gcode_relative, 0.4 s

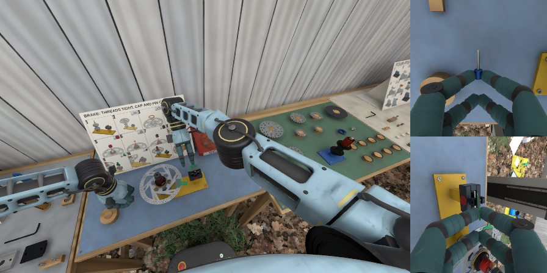R 439 -9 903, -66 -9 -75, -74 -9 67, 0, tips 18 -4 129, 19 7 130, -19 5 130, -19 -5 130. L 373 251 813, 0 0 -100, 11 -99 0, 5, tips 19 10 131, 19 -11 131, -19 -5 130, -19 5 130. Base. Camera 131 -14 1403, 64 -14 -76, -21 -98 0

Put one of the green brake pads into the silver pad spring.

T1 G91 G1 X-3.0 Y-1.0 Z-2.8 A0.3 B-0.9 C0.0 S0.0
T2 G91 G1 X0.1 Y-0.1 Z0.0 A0.0 B0.0 C0.0 S0.0
